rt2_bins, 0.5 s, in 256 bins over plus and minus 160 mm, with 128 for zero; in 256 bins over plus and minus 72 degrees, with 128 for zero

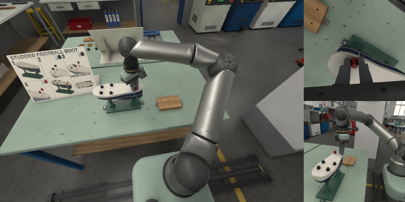R 452 158 179, 0 0 -100, -59 81 0, 15. Camera 6 138 631, 60 -10 -79, -16 -99 0

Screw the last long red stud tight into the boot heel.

0 128 128 128 128 128 27 255
